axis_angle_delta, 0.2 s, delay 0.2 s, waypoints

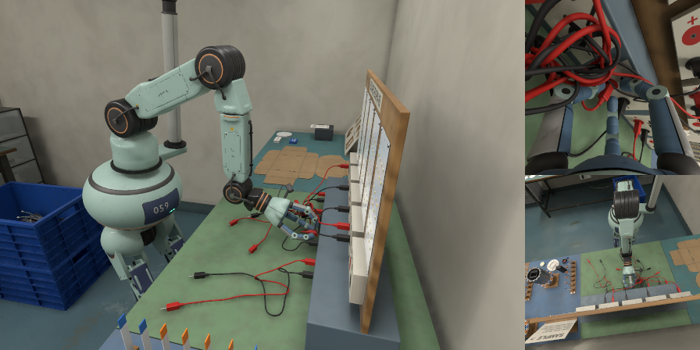R 559 146 55, 87 28 -41, 46 -76 45, 25, tips 0 -21 147, 18 10 147, -17 10 147. Base. Camera 860 -543 556, -52 75 -40, 82 57 -1

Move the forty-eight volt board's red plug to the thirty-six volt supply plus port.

position: -0.3 -0.2 1.6; rotation: 0.60 -0.45 0.66 0.7; gripper: 2.4; thumb: 0.0 0.1 0.0; index: -0.1 0.0 0.0; middle: 0.0 0.0 0.0
base: -0.1 0.0 0.0
